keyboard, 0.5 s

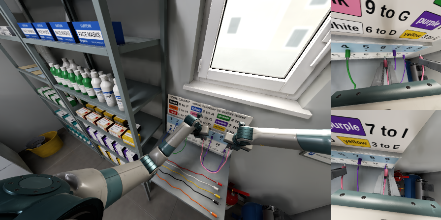R 425 642 424, 20 91 37, 85 2 -52, 12. L 277 656 505, 50 84 21, 82 -38 -43, 13. Base. Camera 1671, 0 62 79, 100 0 0

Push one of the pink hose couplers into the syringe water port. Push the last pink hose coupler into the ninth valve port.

R> d5 f21 w8 q1 x12 L> d36 f83 s9 x13
